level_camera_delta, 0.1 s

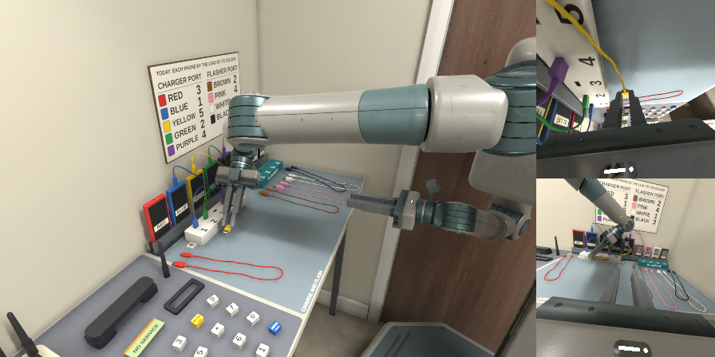R 237 456 735, -86 10 50, 50 -1 87, 26. L -124 525 725, -19 74 -65, 96 0 -27, 15. Base. Camera 569, -1 46 89, 100 1 0

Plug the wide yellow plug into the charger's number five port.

R500500500 L499451501502498499485 B500500500
